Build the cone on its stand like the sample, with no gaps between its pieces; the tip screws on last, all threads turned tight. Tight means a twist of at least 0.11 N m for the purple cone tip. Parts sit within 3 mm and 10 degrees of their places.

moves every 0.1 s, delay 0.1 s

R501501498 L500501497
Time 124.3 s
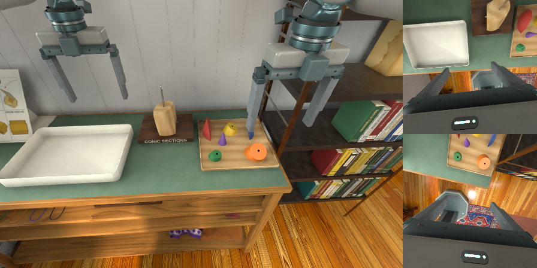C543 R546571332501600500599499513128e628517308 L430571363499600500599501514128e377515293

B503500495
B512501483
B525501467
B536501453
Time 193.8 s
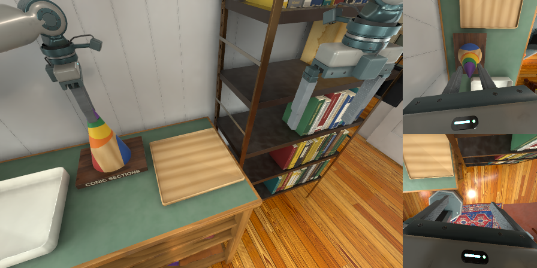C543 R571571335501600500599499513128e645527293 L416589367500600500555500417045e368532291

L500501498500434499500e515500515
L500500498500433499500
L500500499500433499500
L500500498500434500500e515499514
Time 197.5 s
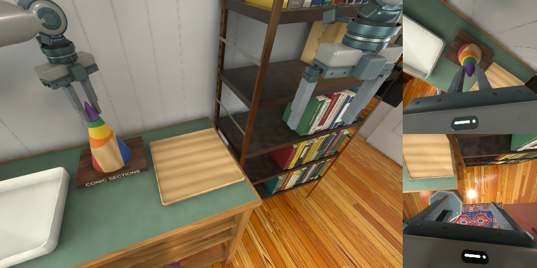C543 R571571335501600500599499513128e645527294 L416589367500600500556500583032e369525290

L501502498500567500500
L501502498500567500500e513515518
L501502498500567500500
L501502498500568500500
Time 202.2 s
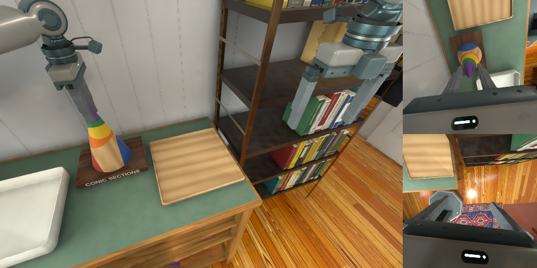C543 R571571335501600500599499513128e645527294 L416590367500600500537500407045e368533292

L500501499500434500500
L501500499500434499500e514500514
L501500498500434499500
L500500498500434500500
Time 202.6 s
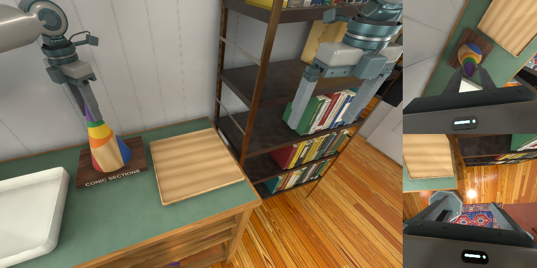C543 R571571335501600500599499513128e645527294 L416590367500600500591500460045e368532292

L500501498500433500500e514500513
L500501498500433500500
L500500498500433500500
L500500498500434500500e515499514
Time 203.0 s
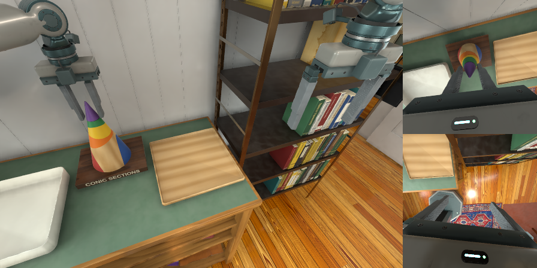C543 R571571335501600500599499513128e645527294 L416590367500600500593500536045e368529291

L500500498500434499500
L500500499500434499500
L500500498500433500500e515500514
L500501498500433500500
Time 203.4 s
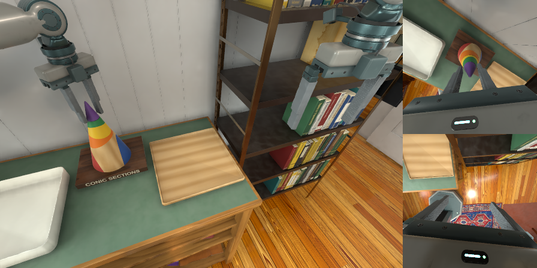C543 R571571335501600500599499513128e645527294 L416590367500600500542500591045e368527290

L501500498500434500500
L501500499500434500500e515498513
L500500499500437500500
L500500498500455500500
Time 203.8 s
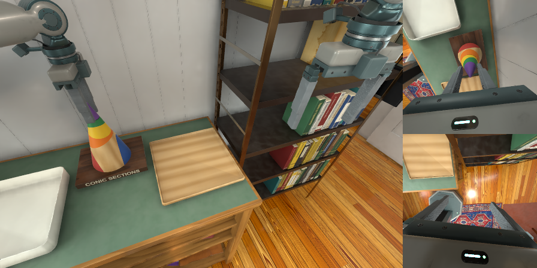C543 R571570335501600500599499513128e645527294 L416590367500600500466500594045e369524290

L500500498500476500500
hold
hold
hold
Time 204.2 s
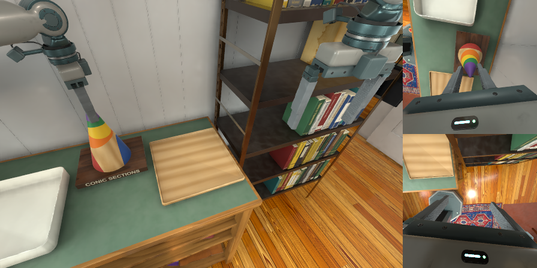C543 R571571335501600500599499513128e645527294 L416590367500600500440500580045e369522290

L500500498500500500478
hold
hold
hold
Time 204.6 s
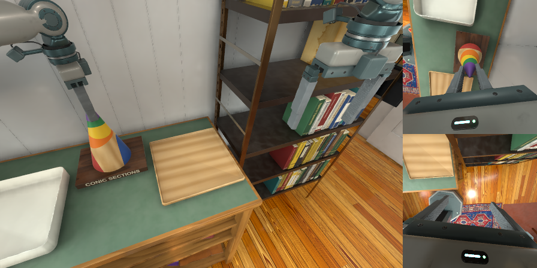C543 R571571335501600500599499513128e645527293 L416590367500600500440500580034e370522290

L501501498500504499500
L501501498500522499500
L501501498500543500500e512513517
L501501498500559500500
L501501498500565500500
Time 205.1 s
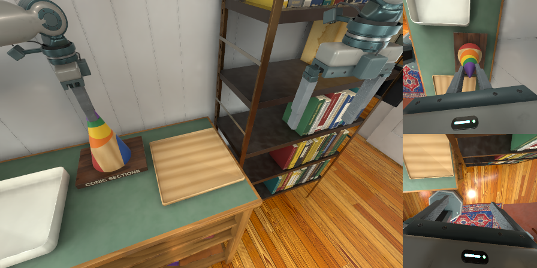C543 R571571335501600500599499513128e645527294 L416590367500600500457500590034e369523290

L501501498500566500500e512516518
L500502498500567500500
L500503498500567500500
L500503498499567500500e512516517
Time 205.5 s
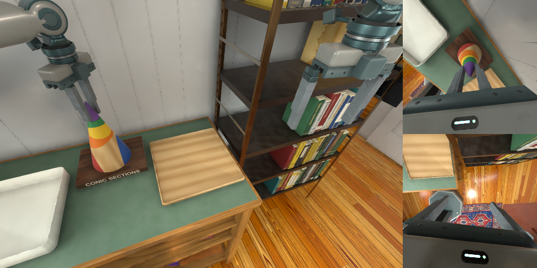C543 R571571335501600500599499513128e645527294 L416589367500600501531500595032e369526290

L500503498499567500500
L500503498500567500500
L500503498500567500500e513515518
L501503498500567500500
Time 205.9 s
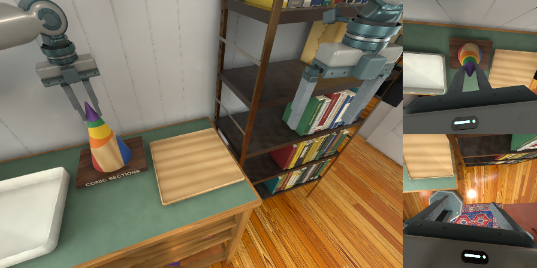C543 R571571335501600500599499513128e645527294 L416589367500600500589500546032e368529291

L501503498500567500500
L501503498500567500500e513513517
L501503498500567500500
L501503498500567500500
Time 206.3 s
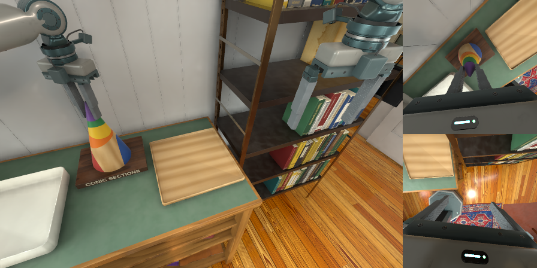C543 R571571335501600500599499513128e645527294 L416589367500600500595500470032e368531292

L501503498500567500500e513512516
L501503498500567500500
L502503498500567500500
L502503498500565500500e514513517
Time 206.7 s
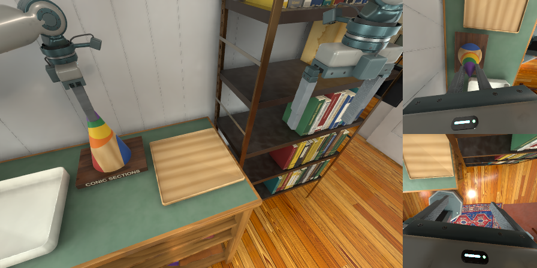C543 R571571335501600500599499513128e645527294 L415590367500600500547500412032e368533292

L502503498500553500500
L502503498500539499500
L502503498500528499500
L502503498500524499500
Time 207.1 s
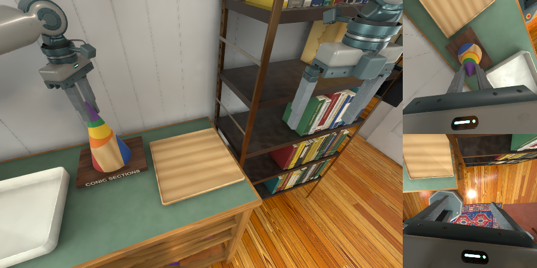C543 R571571335501600500599499513128e645527294 L415589367500600500484500401032e368534292

L502503497500523500500
L502503497500525500500e513506514
L502503497500536500500
L502503497499550499500
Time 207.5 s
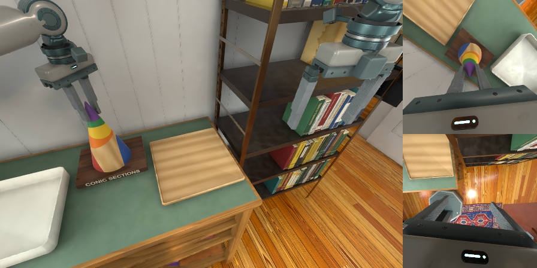C543 R571571335501600500599499513128e645527294 L415589367499600501457500410032e368535293

L502503497499561499500e513511515
L502503497499566499500
L502503497499567500500
L501503497499567500500e514512516
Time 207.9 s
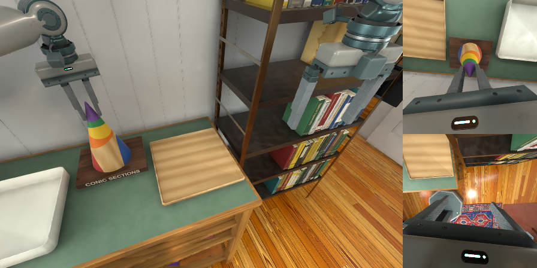C543 R571571335501600500599499513128e645527294 L416590367500600501412500452032e368536293

L501503497499567500500
L501503497499564500500
L501503497500546500500e513508514
hold
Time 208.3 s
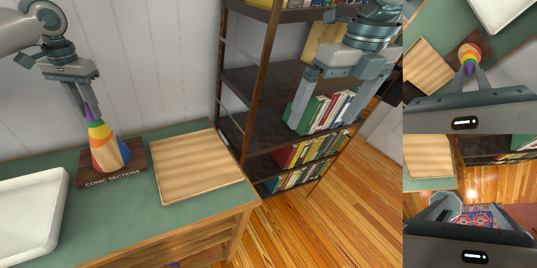C543 R571571335501600500599499513128e645527294 L416590367500600500404500527032e368538293

hold
L501503497499502500500
hold
hold
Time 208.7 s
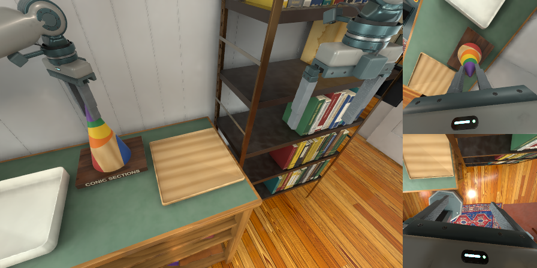C543 R571571335501600500599499513128e645527294 L416589367500600501412500547032e368538293

hold
L500501497500500500500
hold
hold
hold
L500501497500500500500
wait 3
L500502497499498500513
L500503497499494499500
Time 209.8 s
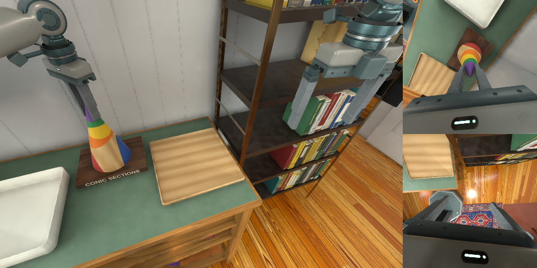C543 R571571335501600500599499513128e645527293 L416589367500600501412499548032e367537293

L501503497499476499500
L501501498500456499500
L501501499500441500500e515502515
L500500499500435500500
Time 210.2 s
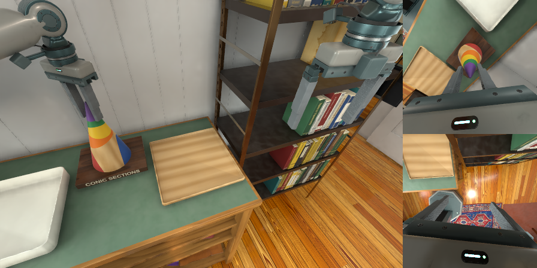C543 R571570335501600500599499513128e645527294 L416590367500600500404500527045e367538293

L500500499500434500500
L500500498500433500500e513500512
L500500498500433500500
L500500498500433500500
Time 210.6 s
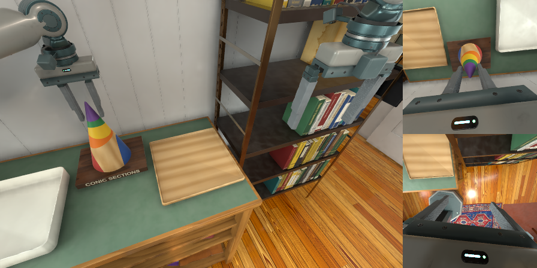C543 R571571335501600500599499513128e645527294 L416590367500600500412500453045e367537293

L500500498500434500500e514502514
L500501498500434500500
L500501498500434500500e514499513
L501500498500433499500
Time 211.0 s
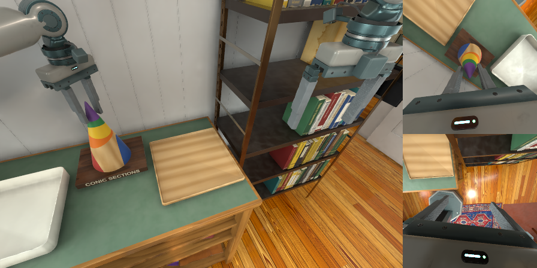C543 R571570335501600500599499513128e645527294 L416590367500600500470500405045e367535292

L500500498500433499500
L500500499500433500500e514499513
L500501499500434500500
L501500499500434500500
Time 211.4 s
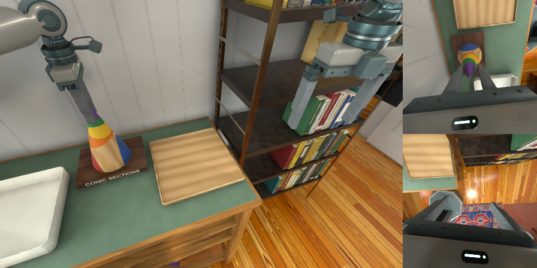C543 R571570335501600500599499513128e645527294 L416590367500600500546500411045e367533292

L501500498500434500500
L500500498500433499500e514501514
L500500498500433499500
L500500498500433499500
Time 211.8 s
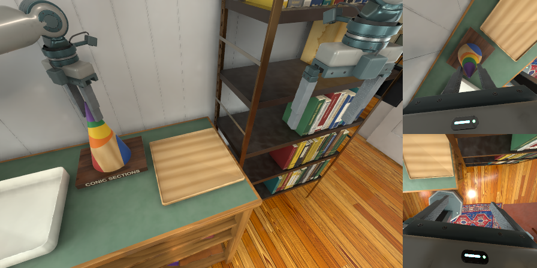C543 R571571335501600500599499513128e645527294 L416590367500600500595500469045e368531292

L500500498500434500500e515499514
L500501498499434500500
L500500499499434500500
L501500499500433500500e515500514
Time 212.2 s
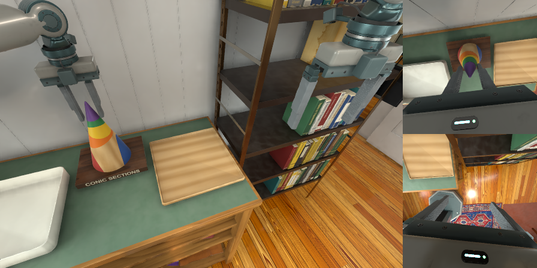C543 R571570335501600500599499513128e645527294 L416590367500600500590500544045e368529291

L500500499500433500500
L500500498500433500500
L500501498500434500500e514499513
L501501498500434500500
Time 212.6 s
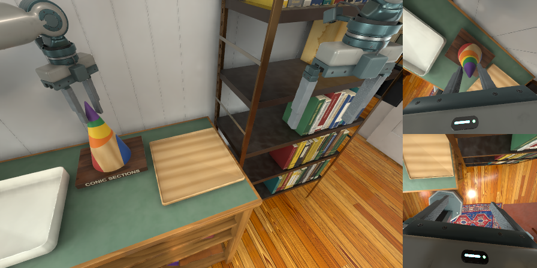C543 R571570335501600500599499513128e645527294 L416590367500600500532500595045e369527291

L501500498500434500500
L500500498500437500500e515498513
L500500498500455500500
L500500498501476500500
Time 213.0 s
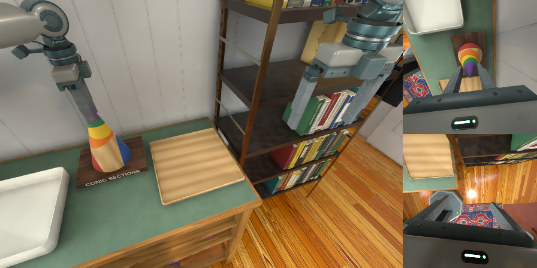C543 R571571335501600500599499513128e645527294 L416590367500600499458500591045e369524290

hold
L500500498500498500500
hold
hold
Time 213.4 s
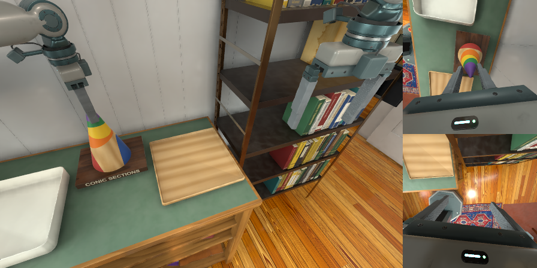C543 R571570335501600500599499513128e645527294 L416590367500600500439500580045e369522289

L500501498
hold
hold
L499501498
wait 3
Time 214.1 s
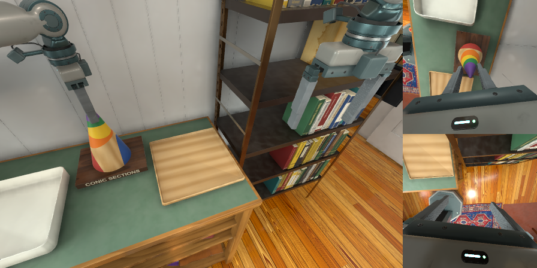C543 R571570335501600500599499513128e645527294 L416590367500600500439500580045e369522290

L500500498500500500479
hold
hold
hold
L501500497500504500500
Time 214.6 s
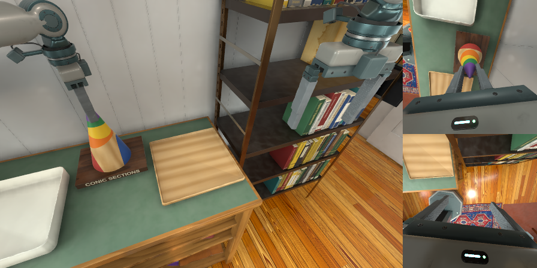C543 R571570335501600500599499513128e645527293 L416590367500600500439500580035e369522289

L501501497500522500500
L501501497500542500500
L501501497500558499500
L501501497500565499500e511517518
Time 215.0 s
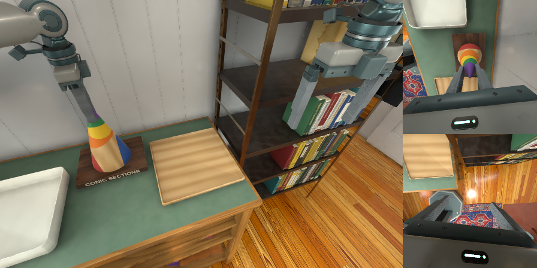C543 R571570335501600500599499513128e645527293 L415590367500600500464499593035e369523290

L501501497499567499500
L501501497499567500500
L501501497499567500500e513515518
L501502497500565500500
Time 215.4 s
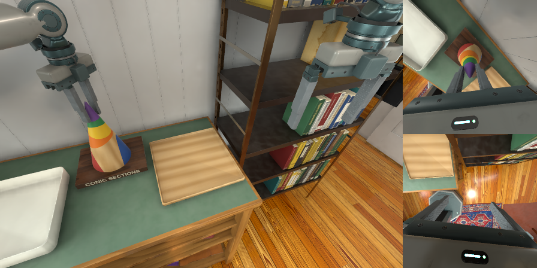C543 R571571335501600500599499513128e645527293 L416590367500600500539500592034e368527290

L501502497500553500500
L500503497500539500500
L500503497499529500500
L500503497499525500500
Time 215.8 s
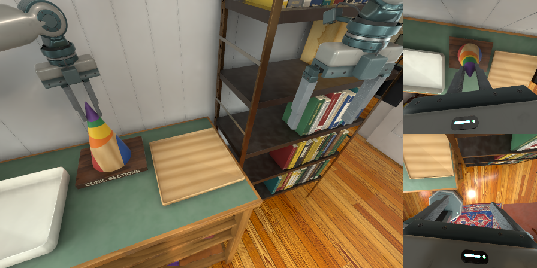C543 R571571335501600500599499513128e645527294 L416590367500600501584499555033e368529291

L500503497499523500500e514508516
L500503497499523500500
R500501498 L500501498500496500500
hold
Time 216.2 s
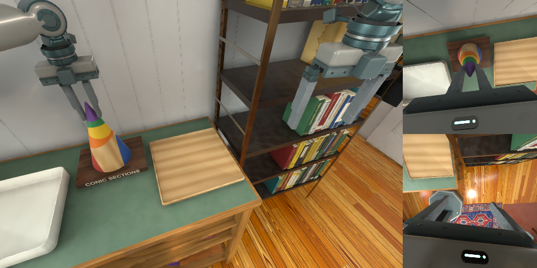C543 R571571335501600500599499513128e645527294 L416590367500600500595500532033e368529291

hold
hold
hold
L500501498500507500500
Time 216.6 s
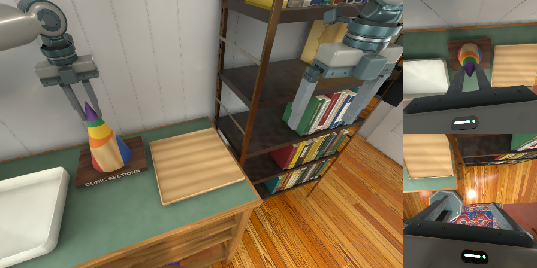C543 R571571335501600500599499513128e645527293 L416590367500600501591500542033e368529291

L500501498500514500500
L500501498500514500500
L500501498500509500500
hold
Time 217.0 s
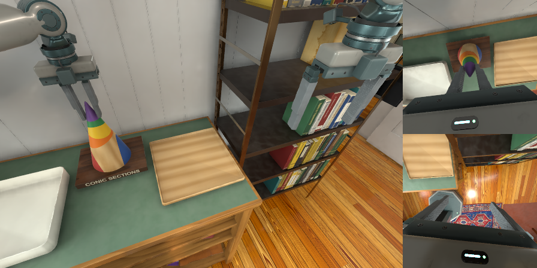C543 R571571335501600500599499513128e645527293 L416590367500600501595500532032e368530291

hold
hold
L500501498500501500518
hold
hold
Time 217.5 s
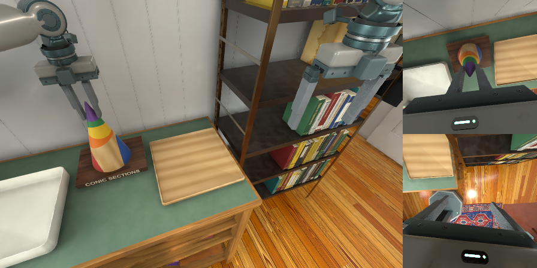C543 R571571335501600500599499513128e645527293 L416590367500600501595500530044e368530291

hold
L500496498500500500503
L500489498
L500474498500500500509
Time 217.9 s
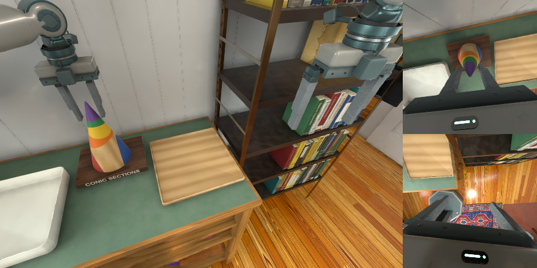C543 R571571335501600500599499513128e645527293 L416590367500600500596500529053e368530291

L501458497
L504447489500500500507
L509445477e514478504
L513455461e506481498
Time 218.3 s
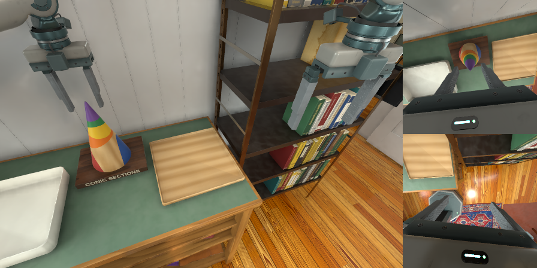C543 R571571335501600500599499513128e645527293 L416578366500600501596500530069e369525290

L517470450e499488493
L516484449e496496494
L513493459
L509497473
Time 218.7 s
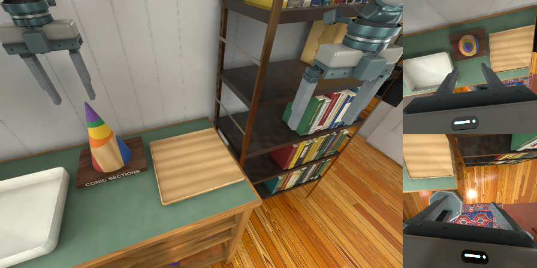C543 R571571335501600500599499513128e645527294 L420566352500600501596500530069e366518284

L505500486
L503501493
hold
hold
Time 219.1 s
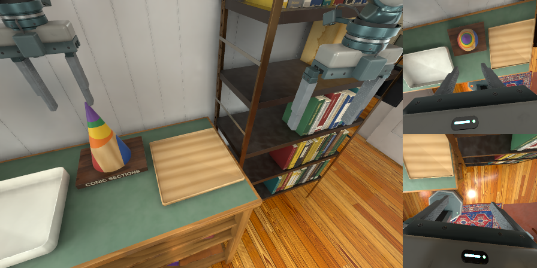C543 R571571335501600500599499513128e645527294 L423565346500600501595500530069e364517282

hold
hold
hold
hold
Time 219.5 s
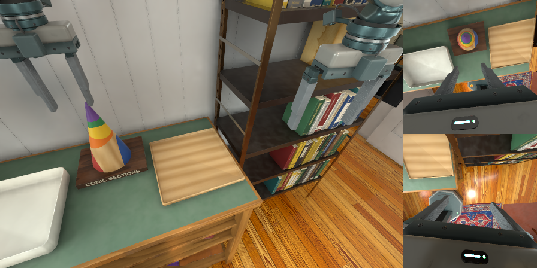C543 R571571335501600500599499513128e645527294 L423565345500600500596500530069e364518282

hold
hold
hold
hold
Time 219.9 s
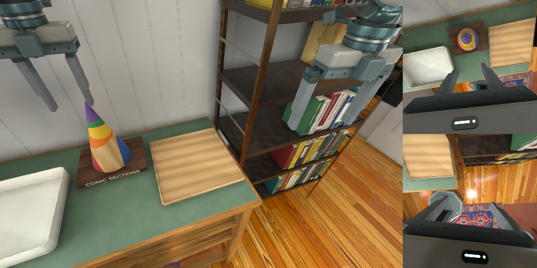C543 R571571335501600500599499513128e645527293 L423565345500600500596500530069e364518282

done
